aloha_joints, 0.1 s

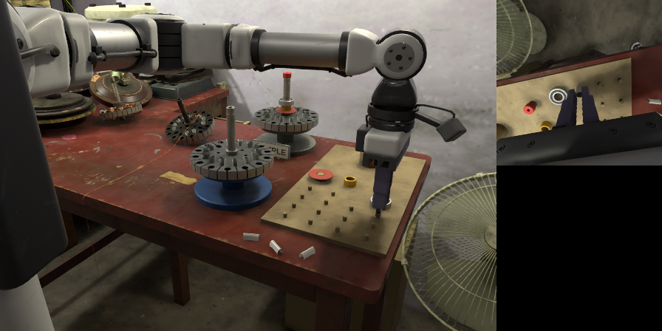R joints -8 84 91 102 96 90 8, 610 -350 44, 0 -1 -100, -98 21 0, 10. Torso joints 588. Base. Camera 9 -319 354, 87 28 -41, 30 -95 -1
[-0.135, 1.467, 1.591, 1.773, 1.676, 1.566, 0.140, 0.09, 0.588, 0.000, 0.000, 0.000]

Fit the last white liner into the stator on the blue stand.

[-0.135, 1.472, 1.586, 1.774, 1.670, 1.570, 0.144, 0.08, 0.588, 0.000, 0.000, 0.000]
